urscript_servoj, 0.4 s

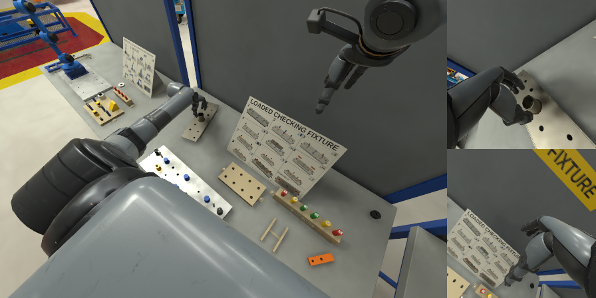R joints 92 50 -57 104 -110 95 -110, 505 12 487, 0 0 -100, 100 0 0, 96, tips 17 -13 122, 29 106 123, 6 107 125, -18 107 121. L joints 15 46 -9 68 51 -46 -5, 601 528 85, 1 0 -100, -100 -4 -1, 54, tips 17 -12 123, 27 -82 124, 6 -82 125, -13 -40 66. Torso joints 835. Base. Camera 109 39 727, 46 31 -83, 56 -83 0
servoj([1.6140, 0.8676, -0.9941, 1.8124, -1.9198, 1.6619, -1.9141]) # right
rq_move(0) # right
set_thumb([0.017, -0.013, 0.122]) # right
set_index([0.029, 0.106, 0.123]) # right
set_middle([0.006, 0.107, 0.125]) # right
set_ring([-0.018, 0.107, 0.121]) # right
servoj([0.2600, 0.8101, -0.1499, 1.1901, 0.8907, -0.8024, -0.0832]) # left
rq_move(112) # left
set_thumb([0.017, -0.012, 0.123]) # left
set_index([0.027, -0.082, 0.124]) # left
set_middle([0.006, -0.082, 0.125]) # left
set_ring([-0.013, -0.040, 0.066]) # left
set_torso([0.835])
set_base([0.000, 0.000, 0.0000])

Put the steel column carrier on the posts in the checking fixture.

servoj([0.2868, 0.7627, -0.1815, 1.0867, 0.8784, -0.7329, -0.1173]) # left
set_middle([0.006, -0.082, 0.124]) # left
set_ring([-0.013, -0.041, 0.066]) # left
set_base([0.000, 0.000, 0.0001])
